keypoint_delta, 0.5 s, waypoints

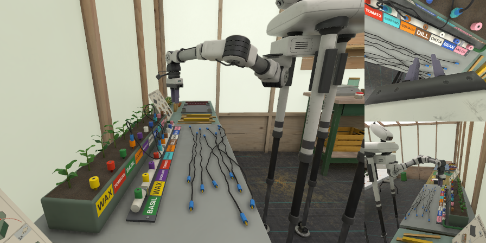R -43 168 981, 2 100 -1, -50 2 86, 30. Base. Camera 413, -1 28 96, 100 2 0

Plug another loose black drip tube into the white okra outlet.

R529549607558488589523486555
